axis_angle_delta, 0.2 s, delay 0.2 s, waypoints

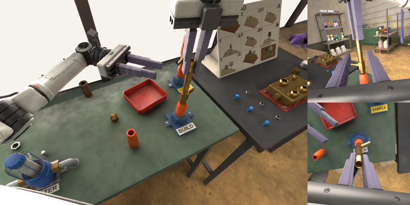R 491 -12 249, 0 0 -100, 33 -94 0, 17. L 511 88 212, -18 -98 3, -98 18 0, 40. Base. Head 12 50. Camera 145 16 503, 63 13 -77, 21 -98 0

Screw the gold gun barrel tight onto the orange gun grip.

right position: 0.0 0.0 -0.1; rotation: 0.00 0.00 -1.00 17.6; gripper: 0.0
left position: 0.1 0.1 -0.1; rotation: -0.13 -0.68 0.72 0.3
base: 0.0 0.0 -0.1
